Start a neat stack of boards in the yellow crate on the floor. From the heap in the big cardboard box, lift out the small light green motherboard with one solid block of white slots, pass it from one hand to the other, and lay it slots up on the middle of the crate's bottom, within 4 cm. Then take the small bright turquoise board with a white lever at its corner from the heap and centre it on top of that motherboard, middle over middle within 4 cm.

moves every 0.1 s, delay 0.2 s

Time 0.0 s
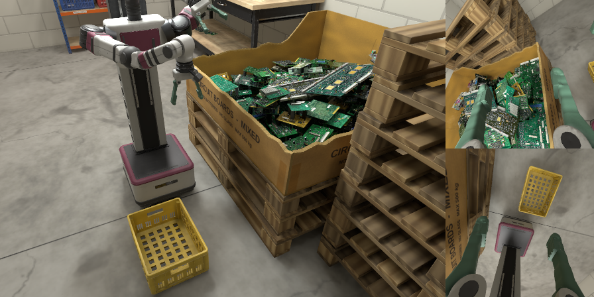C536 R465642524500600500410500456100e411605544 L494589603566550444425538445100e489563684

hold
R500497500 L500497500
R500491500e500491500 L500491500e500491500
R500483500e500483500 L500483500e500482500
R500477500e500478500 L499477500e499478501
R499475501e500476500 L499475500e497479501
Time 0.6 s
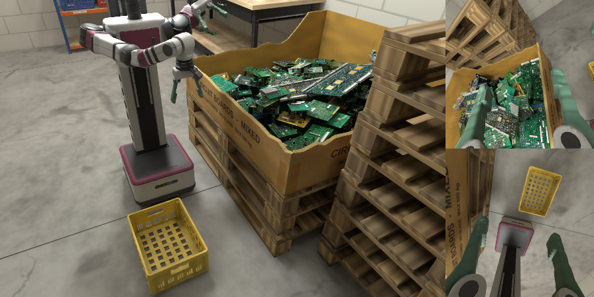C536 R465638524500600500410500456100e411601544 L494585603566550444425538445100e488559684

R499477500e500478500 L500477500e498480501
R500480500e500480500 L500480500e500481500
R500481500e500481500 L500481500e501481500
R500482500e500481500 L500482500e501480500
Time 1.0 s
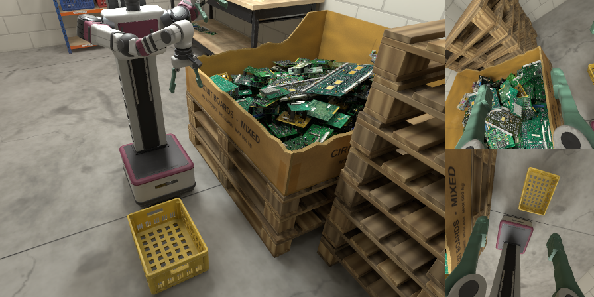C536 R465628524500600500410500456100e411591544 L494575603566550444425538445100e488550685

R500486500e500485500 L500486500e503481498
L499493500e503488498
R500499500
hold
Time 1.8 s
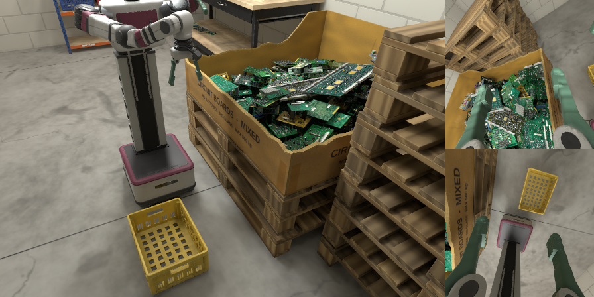C536 R465622524500600500410500457100e411585545 L494569602566550444425538445100e488542684

R503498499501522498500 L524507478497498507500
R504498498501528497500 L531510472496497509500
R504499498502532496500 L534515469496495510500e529519473
R503498499503533496500 L533517472496494509500e510506488
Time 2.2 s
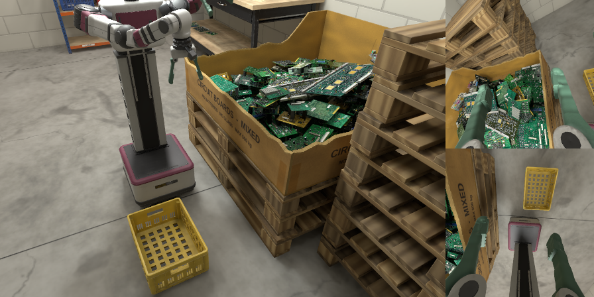C536 R466621524504600500401504485100e410586544 L503572594563554444424528441100e503549672

R501496500503533496500 L526515480496495507500e501499496
R501496500503533496500 L522514486497495506500e497495499
R502497500504533496500 L527519487496494507500e508509494
R503497499505533497500 L533524485496493508500e523535485
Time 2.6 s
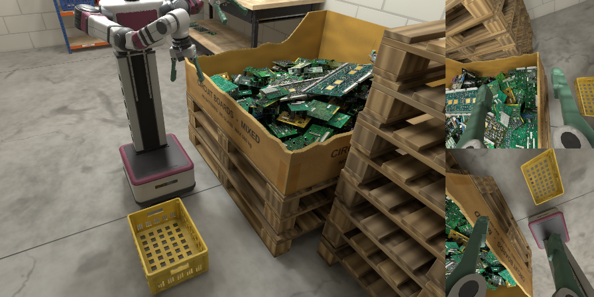C536 R467620524511599501407510536100e409588543 L516579584560559446426515434100e506550669

R504498498505533497500 L530525488497493508500
R504498499505533497500 L524523492498494506495
R502497500506533496500 L523526496498492506500
R501496500506532496495 L525530499498491506493
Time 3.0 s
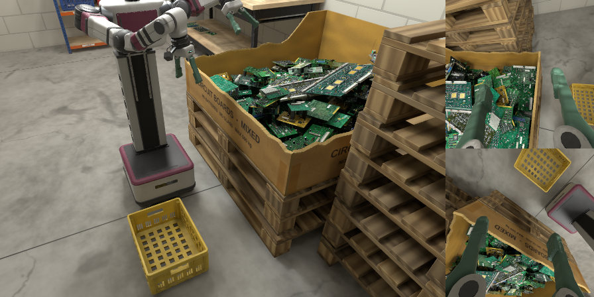C536 R469619523516599502437509577100e408589542 L530590579558563449432503427100e514563664

R502497499507532497500 L523529501498492506500
R504498499508533497492 L520526502498493505491
R504498499508533496500 L520530506499492505500
R502497499508532496496 L522536511499490505497
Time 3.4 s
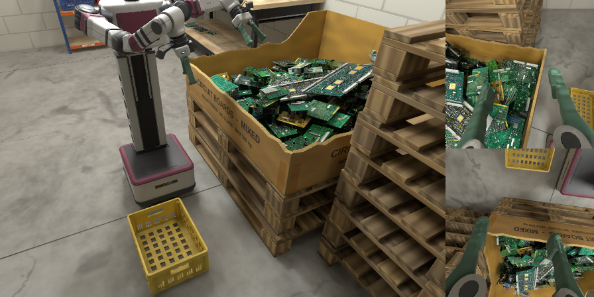C536 R470618523522597502483502598093e407591541 L540603579558567454442495419089e516572663

R502497499509532497500 L521539515499489505500
R503497499510532497496 L518538518500490504500
R503497499510532497500 L514531518501492503500
R502497500510531497500 L510526517501493503500
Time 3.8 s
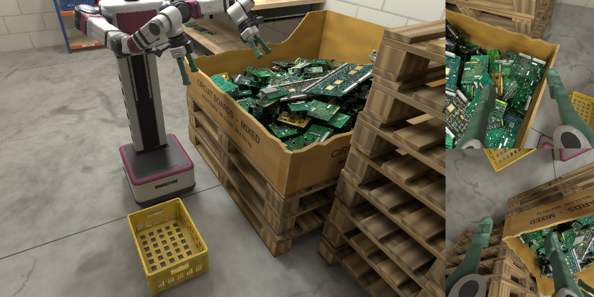C536 R471616522529596503531488594085e406592541 L549620585560571463456490411086e516578666

R502497499511531497500 L509529522501492503500
R503497499511532497500 L510533527501491503500
R503497499512531497500 L509531528501491502500
R503497500512531497500 L506527526501492502500
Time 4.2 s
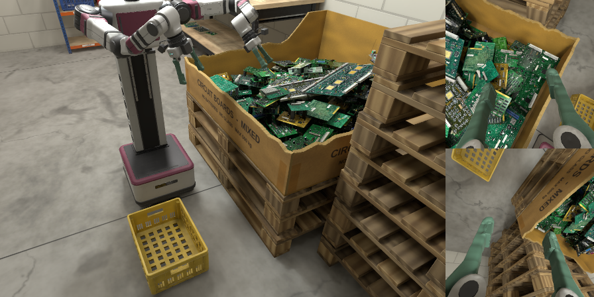C536 R472615522534594503570472565085e405593540 L554634595560574471467490406086e515580669

R503497499513531497500 L504526527502493502500
R503497499513531496500 L503526530502493501500
R502497499514530497500 L501527534502492501500
R502497500514530497500 L500528539503492502500
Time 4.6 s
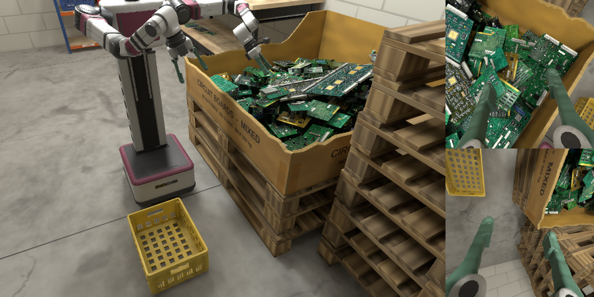C536 R474614522541591503589460520085e404595539 L556646608562576479478491403086e513580673

R503498499514530497500 L499528541504492501500
R503498499515529497500 L497526542504492501500
R503497499516529497500 L495524542503492501500
R502497499515528498500 L496522540503493501500
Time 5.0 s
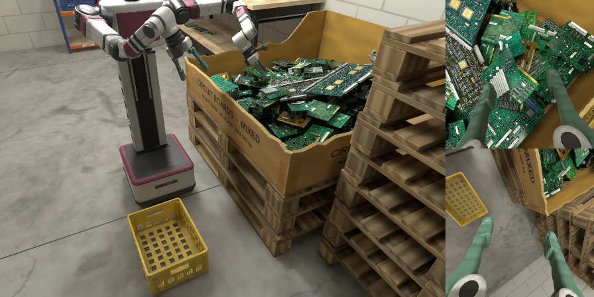C536 R475613521546589504585457469085e403596539 L555659626562578490491495401086e511579678

R501497499512522498500 L496518531503495501500
R501498500508514499500 L497512521502496500500
R501500500504507499500 L499506510
L500501503
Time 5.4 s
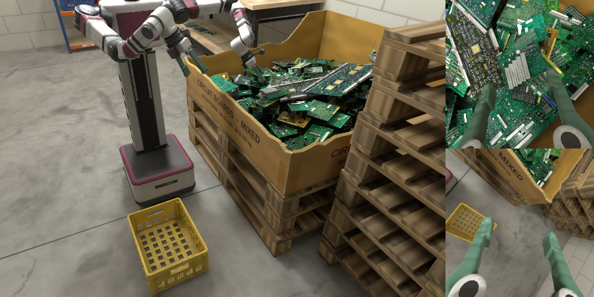C536 R476612521550587504568464436085e402597539 L553667639562578498499498400086e508581682

hold
hold
hold
hold
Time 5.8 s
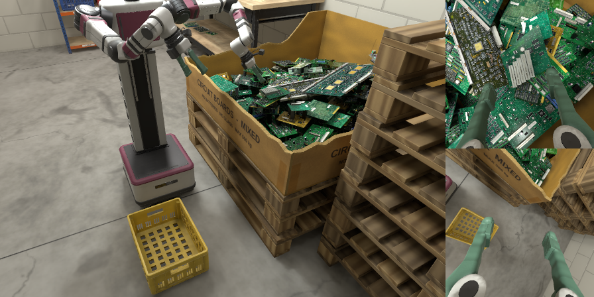C536 R476612521550586504567464434085e402597539 L553667640562578498499498400086e508581682

L502506500
L504514499
L507523499
L510529499
L509529500
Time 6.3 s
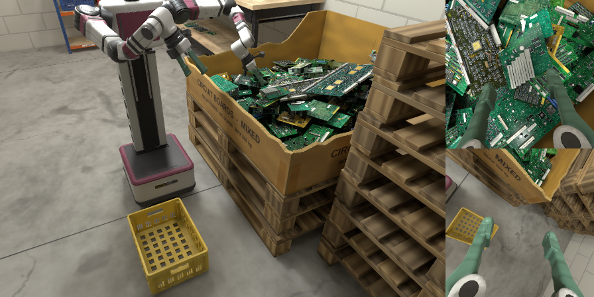C536 R476612521550586504567464435085e402597539 L555673640562578498500498400086e506591685

L507526499
L506519499
L504513500
L502509500
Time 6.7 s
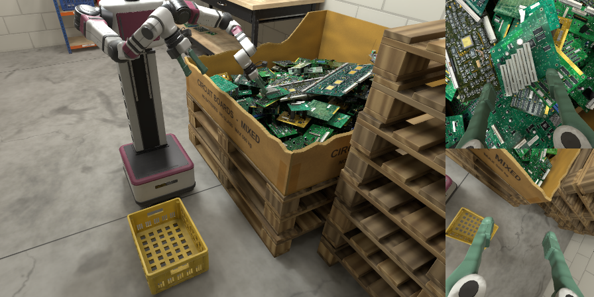C536 R476612521550586504567464435085e402597539 L559684640562578498500498400086e502607685

L502506500
hold
hold
L499499500500500501465
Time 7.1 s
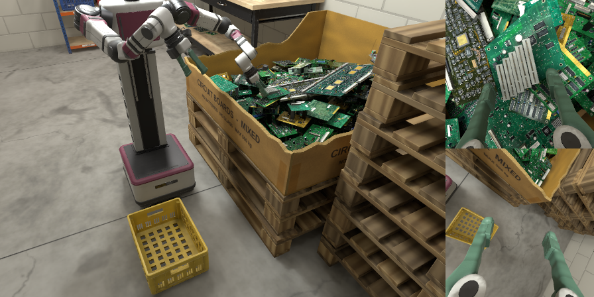C536 R476612521550586504567464435085e402597539 L560687640562578498499498400086e501610684

hold
L500500500
hold
hold
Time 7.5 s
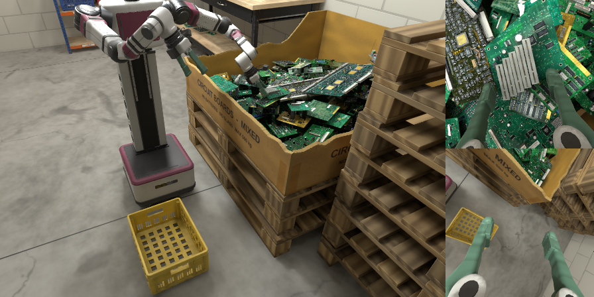C536 R476612521550586504567464435085e402597539 L560687640561579498499498400084e501610684

hold
hold
hold
hold
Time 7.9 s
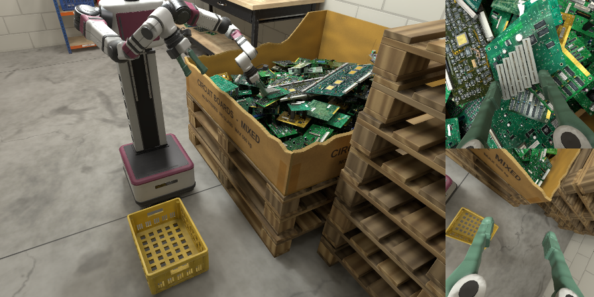C536 R476612521550586504567464435085e402597539 L560687640561579498499498400063e501610684

hold
hold
hold
L500492500
L499483500
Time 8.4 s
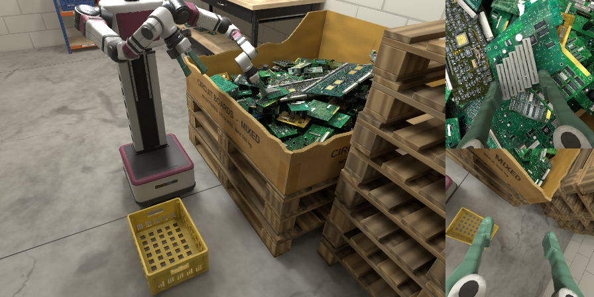C536 R476612521550586504567464435085e402597539 L560687640561579498499498400062e501610684

L497471499
L494462496500502499500
L486462482501510498500
L478467467503519497500
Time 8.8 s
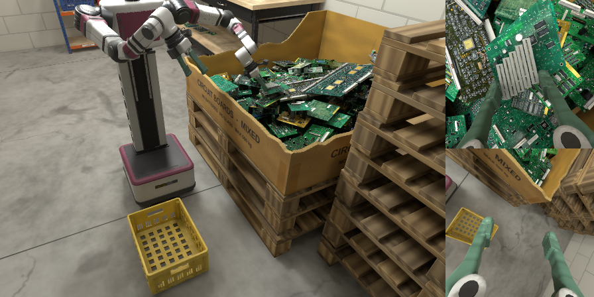C536 R476612521550586504567464435085e402597539 L559675639562579497498498400062e505596685

L474473457504525496500
L472478451504528495500
L470480450504529495500
L470480450504529495500
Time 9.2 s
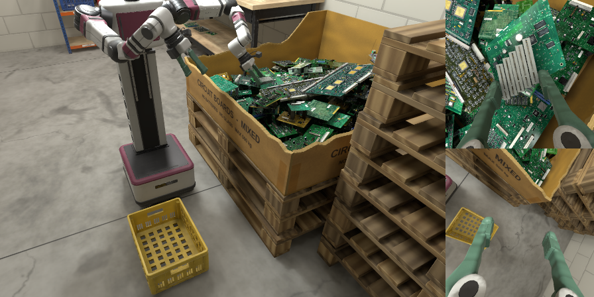C536 R476612521550586504567464435085e402597539 L548663621562576480464505407062e509586681

L470480449503529495500
L469481449503529495500
L469481449504529495500
L469480449504530496500
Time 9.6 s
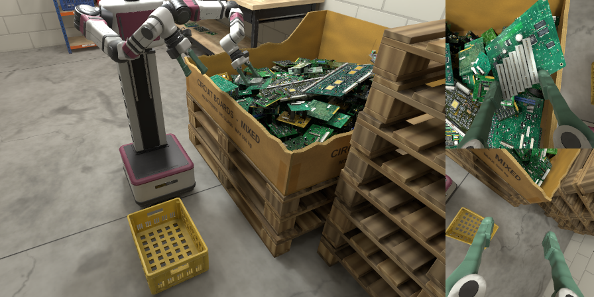C536 R476612521550586504567464435085e402597539 L535654599554573459428515432062e511592677

L469481450503530496500
L468481449503529495500
L468481450503529495500
L468480450504529496500
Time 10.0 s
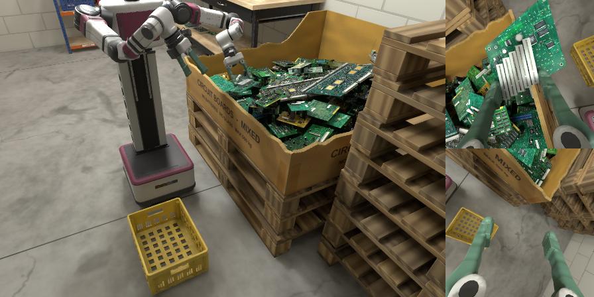C536 R476612521550586504567464435085e402597539 L521646577537574443407524471062e512607667

L469481451504529495500
L468481451503529495500
L468480451503529495500
L468480452504529495500
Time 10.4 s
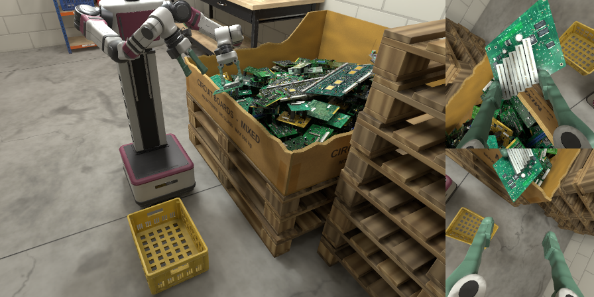C536 R476612521550586504567464435085e402597539 L507637554515576436406531515062e510622642

L468481453504529495500
L470482456503527495500
L477485466502521496500
L484489477501514498500
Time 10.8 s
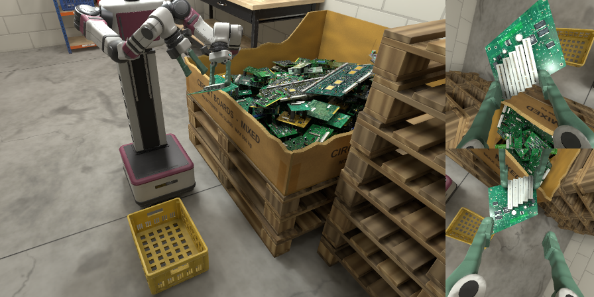C536 R476612521550586504567464435085e402597539 L494629533493580440424535555062e502623612

R500499501 L493494489500507499500
hold
hold
L500500501
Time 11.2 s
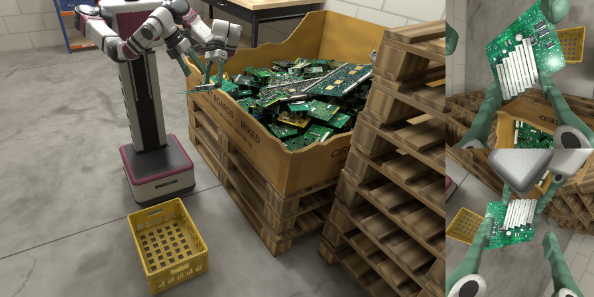C536 R476612521550586504567464435085e402597539 L490627527487581443433535566062e499621604

R500501500
R503506500500501501500
R507513500500501502500
R511520501
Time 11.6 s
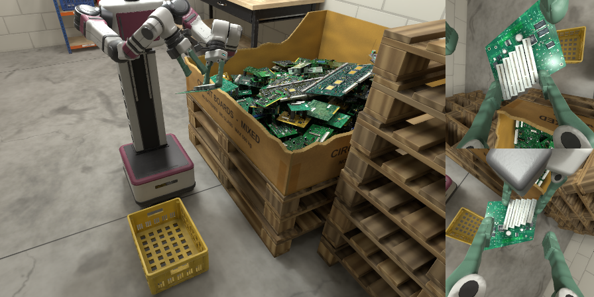C536 R477613521550587504567465434085e403597539 L490627527487581443433536565062e499621604

R513524501501501502500
R511521501
R508514501
R505509501
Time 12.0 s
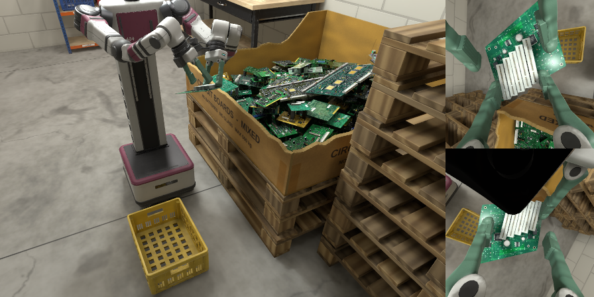C536 R482622521547588504567467433085e405598542 L490627527487581443433536565062e499621604

R503505500
hold
R500500500
R500500500500500500466
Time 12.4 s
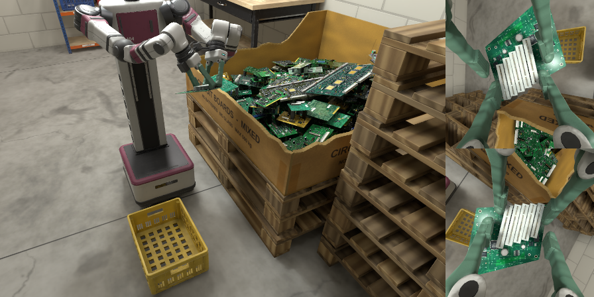C536 R483625521547588504567467433085e406598542 L490627527487581443433536565062e499621604

hold
hold
hold
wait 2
R499500501
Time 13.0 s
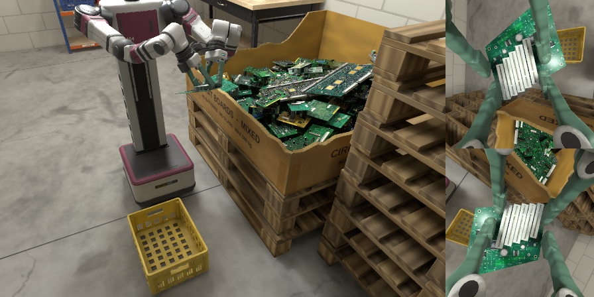C536 R483625521547588504567467433071e406598542 L490627527487581443433535565062e499621604

hold
hold
hold
hold
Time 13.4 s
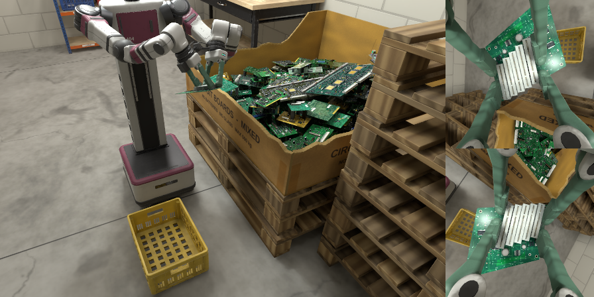C536 R483625521547588504567467433061e406598543 L490627527487581443433535565062e499621604

hold
L499499501500500500524
hold
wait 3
R500499500 L500500500
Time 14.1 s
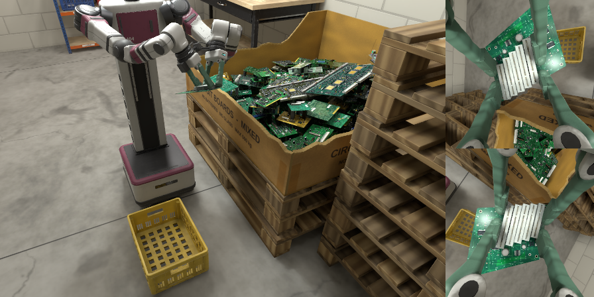C536 R483625521547588504567467433061e406598543 L490627527487581443433535565066e499621604

hold
hold
L501497502
L502491507
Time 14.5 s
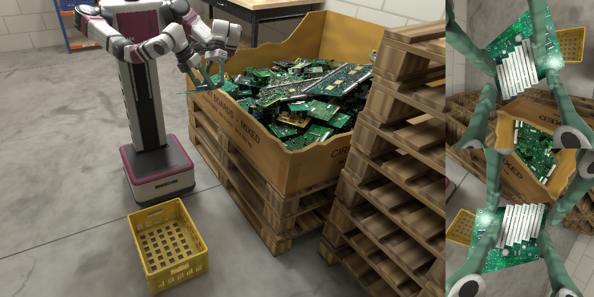C536 R483625521547588504567467433061e406598543 L490627527487581443433535565086e499621604

L505483514500499500500
L510476522500497501500
R497503499500502500500 L521480528500490502500
R493510497501505500500 L535491532500481504500
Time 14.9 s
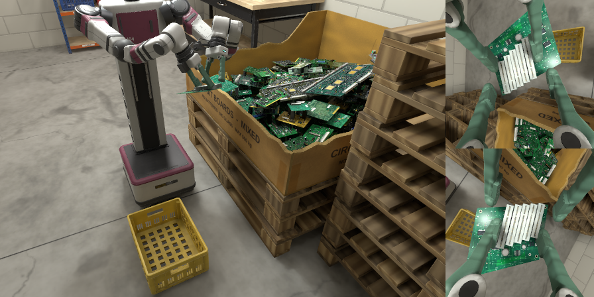C536 R483625521547588504567467433061e406598542 L491621531487581442432535564086e505616607

R487520494502509499500 L544501534499475507500
R481531490504513499500 L546504534499473507500
R476537488505516499500 L546504534500472506500
R474538487505517498500 L546504534500472506500
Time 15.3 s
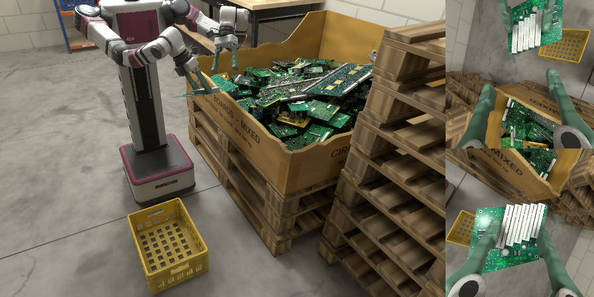C536 R479632519549587501559468426061e401609543 L507618546499580440413530540086e515610628

R474539487504517498500 L546505534499473507500
R475539488505517499500 L547505534499473507500
R476539487505518499500 L547505535500472506506
R475539487505518499500 L547505535500472506500
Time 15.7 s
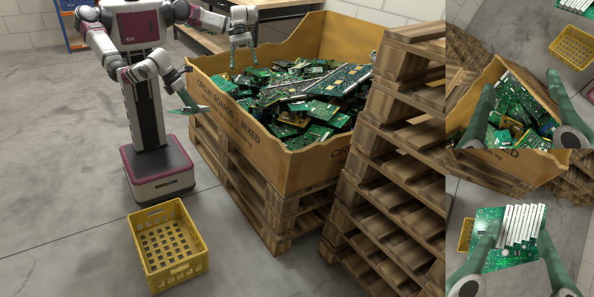C536 R468649513550586495537473411061e392625546 L528620561516580442402520500086e519599650

R474539487505517498500 L546504535500472506511
R474539487505517498500 L546504535500472506500
R474539487504517499500 L546505535500473506507
R475539487504518499500 L546505536500473506500
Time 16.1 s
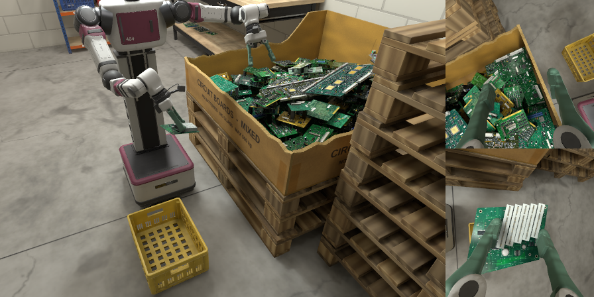C536 R457667507550586489511481402061e382635550 L548622577531582452410510459097e518588661

R475539487505518499500 L546505536500472506500
R474539487505517498500 L545505535500472506500
R474539487505517498500 L545505535500472506500
R475539488505518499500 L545505535500472506500
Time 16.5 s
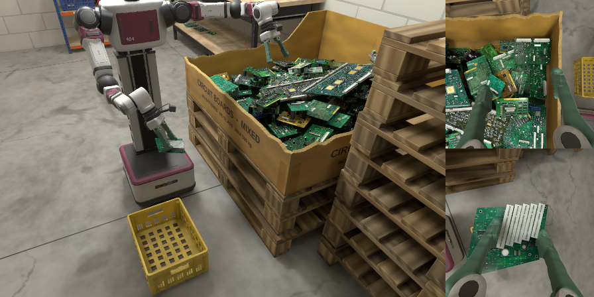C536 R446685501547586482484488402061e374640552 L569624593539586466434501425100e517586662

R475538488504517499500 L545505535500473506500
R475538488504517498500 L545505534500473506500
R478533489504515499500 L537505529500477505500
R483524492503511499500 L526505520501483503500
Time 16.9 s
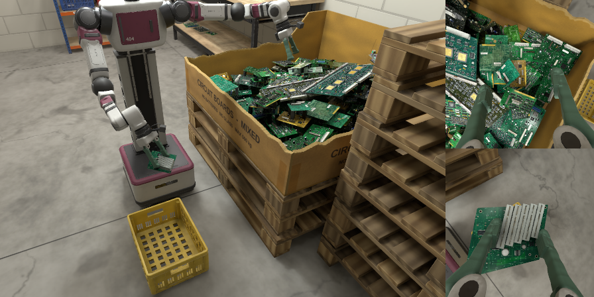C536 R435702496544586476458496409061e370640551 L589626610541589483471495404100e520588652

R490513495501506500500 L515503511501490502500
R496505498500502500500 L505502503501496501500
hold
R500498500500500500500
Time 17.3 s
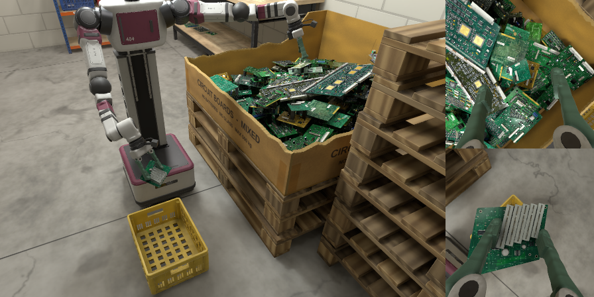C536 R428712492541587473446500416061e370639549 L599628618539592491494493400100e521583641

hold
L499500499
hold
hold
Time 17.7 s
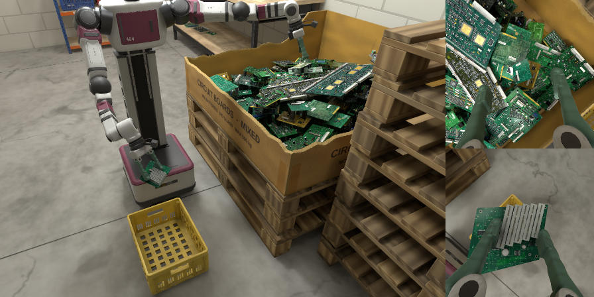C536 R428711492541587473446500416061e370639549 L599628618539592492494494400100e521583641

R500501500 L500500500
R500504500e500504500 L500504500e500504500
R500509500e500510501 L500509499e500510500
R500514500e499516501 L500514499e500515500
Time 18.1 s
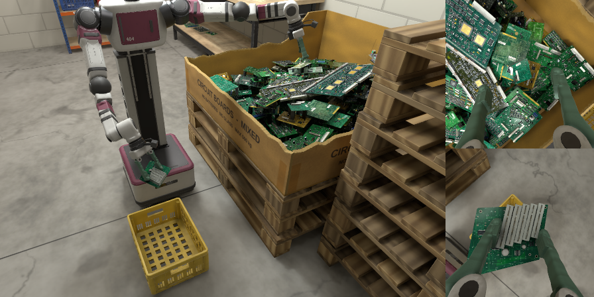C536 R428712492541587473446500416061e370639549 L599628618539592492494494400100e521584641

R500518500e500519500 L500518500e500519500
R500522500e501519499 L500522500e500522501
R500525500e504517497 L500525500e500524501
R500524500e503517497 L500525500e500523501
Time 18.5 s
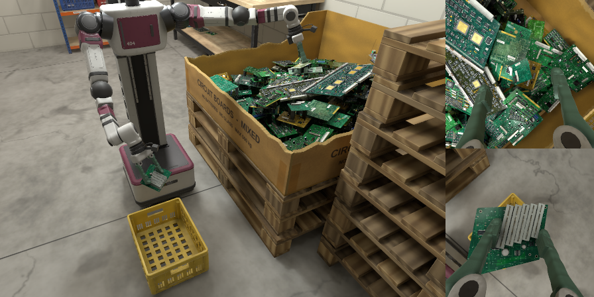C536 R428719492541587473446500416061e371647549 L599635618539592492494494400100e521592641

R500521500e501519499 L500521500e500521501
R500520500e500520500 L500519500e500520500
R500520500e500521500 L500519501e500520500
R500520500e500521500 L500520500e500521501
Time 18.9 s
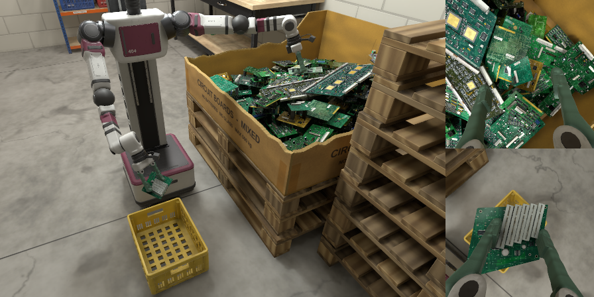C536 R428730492541587473446500416061e371655548 L599646618539592492494494400100e521602641

R500519500e499521501 L500519500e500520501
R500519500e500520500 L500520500e500520501
R499519500e500520500 L499519500e500520501
R500518500e499520501 L499518500e500519500
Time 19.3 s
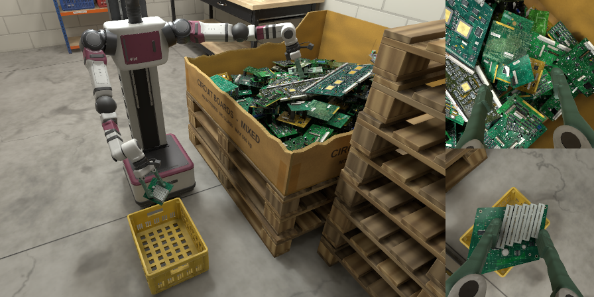C536 R429739492541587473446500416061e371664548 L599655618539592492494494400100e521611642

R500519500e500520500 L500519501e500519500
R500519500e500520500 L500519501e500519500
R500519500e500520500 L500519500e500520500
R499520500e500520500 L500519500e500520500
